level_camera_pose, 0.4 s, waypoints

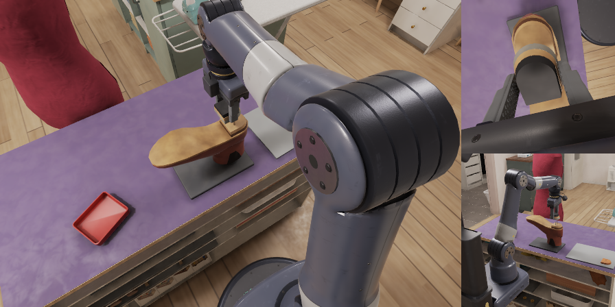R -19 496 420, 0 100 -1, 54 -1 -84, 49. Base. Camera 731, -2 86 51, 100 2 0
R495624355500600499554499416049 B500500500

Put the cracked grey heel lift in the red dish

R464616337500600499563499423039
